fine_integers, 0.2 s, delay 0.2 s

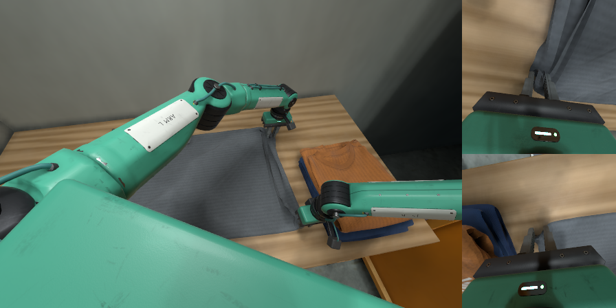R 398 -139 825, -3 7 -100, -51 86 7, 19. L 746 62 821, -4 7 -100, -50 86 8, 21. Base. Head 20 54. Camera 125 23 1510, 54 20 -81, 34 -94 0
39805,-13867,82506,8254,-30144,-1118,1923,74553,6203,82065,8178,-30067,-1250,2090,0,0,0,3508,9491

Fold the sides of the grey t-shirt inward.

39951,-13355,87667,8289,-30284,-288,2630,74223,6227,85716,8209,-30193,-410,2702,0,-3,1,3506,9488
